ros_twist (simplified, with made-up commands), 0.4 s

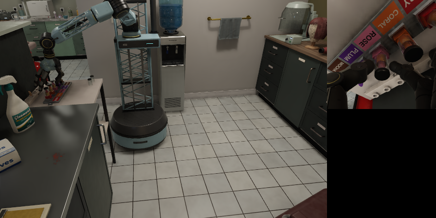R 610 -523 936, -11 -18 -98, 70 -71 5, 27, tips 0 -25 174, 30 96 176, 0 25 177, -30 95 176. Base. Camera 2019 53 1486, -86 9 -50, 12 99 -2

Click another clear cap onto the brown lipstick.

twist: {linear: {x: -0.004, y: 0.011, z: 0.095}, angular: {x: 0.00, y: 0.00, z: 0.00}}
gripper: {position: 0.039}
thumb: {thumb_x: 0.000, thumb_y: 0.001, thumb_z: 0.003}
index: {index_x: 0.000, index_y: 0.050, index_z: -0.038}
middle: {middle_x: 0.000, middle_y: -0.001, middle_z: 0.002}
ring: {ring_x: 0.000, ring_y: 0.052, ring_z: -0.038}
cmd_vel: {linear: {x: 0.000, y: 0.000}, angular: {z: 0.000}}
